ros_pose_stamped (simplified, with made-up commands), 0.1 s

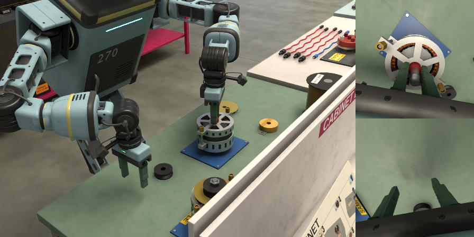R 496 -318 62, 0 0 -100, -100 -1 0, 68. L 542 11 120, 0 1 -100, 44 -90 0, 24. Base. Camera 1195 -890 784, -58 64 -51, 76 65 -5
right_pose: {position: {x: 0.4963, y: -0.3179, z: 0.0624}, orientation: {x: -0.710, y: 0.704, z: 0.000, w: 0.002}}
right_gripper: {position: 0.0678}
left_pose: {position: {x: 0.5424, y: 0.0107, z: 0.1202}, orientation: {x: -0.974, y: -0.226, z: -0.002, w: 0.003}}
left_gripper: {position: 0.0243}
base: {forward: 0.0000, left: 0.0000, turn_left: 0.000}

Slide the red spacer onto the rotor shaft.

right_pose: {position: {x: 0.4963, y: -0.3180, z: 0.0624}, orientation: {x: -0.710, y: 0.704, z: 0.000, w: 0.002}}
left_pose: {position: {x: 0.5417, y: 0.0108, z: 0.1202}, orientation: {x: -0.974, y: -0.226, z: 0.000, w: 0.005}}
left_gripper: {position: 0.0644}
base: {forward: 0.0000, left: 0.0002, turn_left: 0.000}
